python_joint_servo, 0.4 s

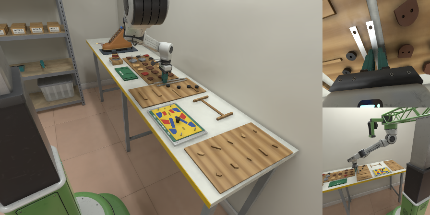R joints -74 67 105 45 -83 -64 35, 735 416 875, 0 0 -100, 17 99 0, 14. Torso joints 598. Base. Camera 20 -512 1450, 50 66 -57, 82 -57 5
arm.servo_j([-1.297, 1.175, 1.824, 0.780, -1.454, -1.119, 0.612])
arm.gripper.move(0.014)
torso.move(0.598)
base.move(0.000, 0.000, 0.000)

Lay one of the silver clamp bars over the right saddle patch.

arm.servo_j([-1.391, 1.252, 1.869, 1.040, -1.429, -1.160, 0.553])
arm.gripper.move(0.000)
torso.move(0.596)
